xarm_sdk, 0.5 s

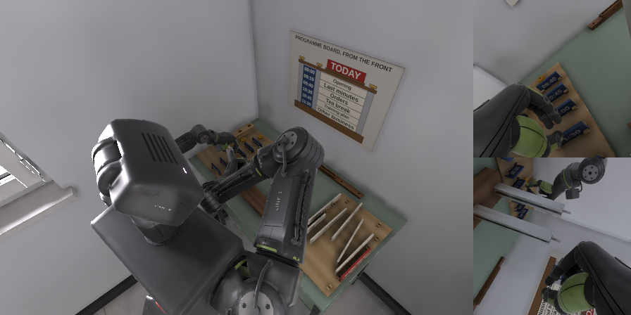R 386 82 248, 80 -44 -41, 49 87 0, 0, tips 15 37 124, 16 56 126, 6 44 74, -10 40 66, -22 39 60. L 539 346 68, 9 -2 -100, -97 23 -9, 8, tips 15 -36 123, 24 -59 124, 6 -60 124, -9 -40 64, -21 -39 58. Base. Camera -25 -291 939, 46 50 -73, 63 -76 -12
right.set_servo_cartesian([385.7, 82.4, 248.5, 179.6, 65.6, 150.6])
right.set_gripper_position(0)
right.move_thumb(15.2, 37.2, 124.4)
right.move_index(16.3, 56.2, 125.9)
right.move_middle(6.3, 43.6, 74.5)
right.move_ring(-9.7, 40.2, 66.3)
right.move_little(-21.5, 39.2, 59.9)
left.set_servo_cartesian([539.5, 345.5, 68.3, -175.0, 0.1, -103.4])
left.set_gripper_position(75)
left.move_thumb(15.3, -36.2, 123.1)
left.move_index(23.7, -59.4, 124.5)
left.move_middle(6.0, -59.8, 124.4)
left.move_ring(-9.5, -40.3, 64.4)
left.move_little(-21.2, -39.2, 58.1)
base.move(0.0, 0.0, 0.0)

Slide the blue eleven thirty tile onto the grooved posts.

right.set_servo_cartesian([371.8, 201.9, 198.3, 178.7, 85.6, 168.5])
right.set_gripper_position(5)
right.move_thumb(15.2, 37.7, 124.4)
right.move_index(16.2, 56.5, 125.8)
right.move_middle(6.5, 43.6, 74.7)
right.move_ring(-9.7, 39.5, 66.3)
right.move_little(-21.4, 39.3, 59.9)
left.set_servo_cartesian([539.6, 345.5, 68.0, -175.0, 0.1, -103.5])
left.set_gripper_position(114)
left.move_thumb(15.3, -32.5, 124.4)
left.move_index(23.7, -60.8, 125.8)
left.move_middle(6.0, -61.2, 125.6)
left.move_ring(-10.4, -40.3, 65.7)
left.move_little(-21.0, -39.1, 59.4)
